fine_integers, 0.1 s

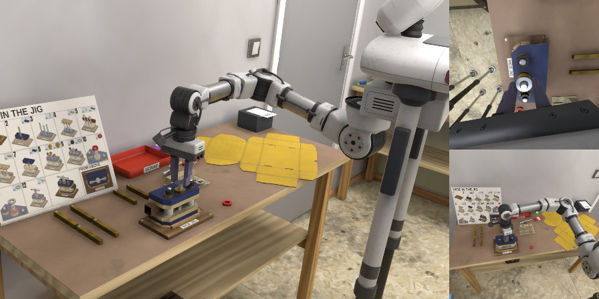R 629 332 953, 0 1 -100, 100 1 0, 30. Base. Camera -56 1377 1547, 44 -82 -37, -86 -50 9
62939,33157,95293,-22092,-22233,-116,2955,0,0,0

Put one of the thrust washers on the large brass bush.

62940,33157,94698,-22090,-22226,-114,0,0,-2,0
